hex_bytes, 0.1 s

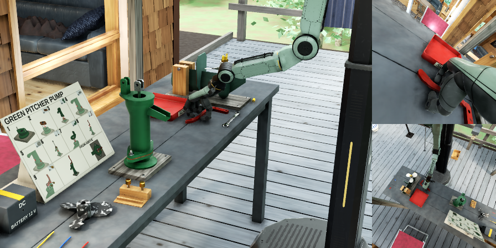R 62 981 2419, 0 100 0, -83 0 56, 17, tips 22 31 129, 23 82 130, 8 53 89, -14 48 80. Base. Camera 1761, 0 38 92, 100 -1 0

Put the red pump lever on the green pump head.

80380680B800800800D9C800800800800800800800800800800800800800800800
